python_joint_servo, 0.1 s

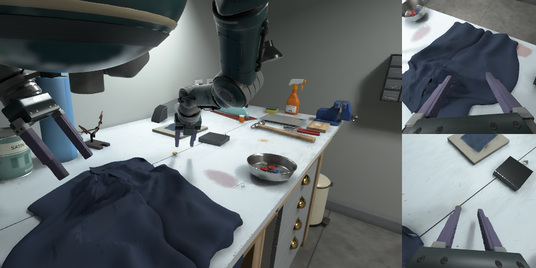R joints 36 21 -43 59 -158 47 29, 507 -201 52, 58 1 -82, 1 -100 0, 40. L joints -9 25 -22 139 53 -101 125, 153 49 145, -11 -54 -83, -97 23 -1, 80. Torso joints 752. Camera -331 -106 352, 94 -17 -30, -17 -99 4
right.servo_j([0.636, 0.367, -0.758, 1.035, -2.749, 0.826, 0.508])
right.gripper.move(0.040)
left.servo_j([-0.153, 0.434, -0.377, 2.422, 0.920, -1.759, 2.180])
left.gripper.move(0.080)
torso.move(0.752)

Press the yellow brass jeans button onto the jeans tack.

right.servo_j([0.697, 0.247, -0.786, 0.826, -2.758, 0.714, 0.466])
left.servo_j([-0.153, 0.433, -0.376, 2.420, 0.921, -1.758, 2.179])
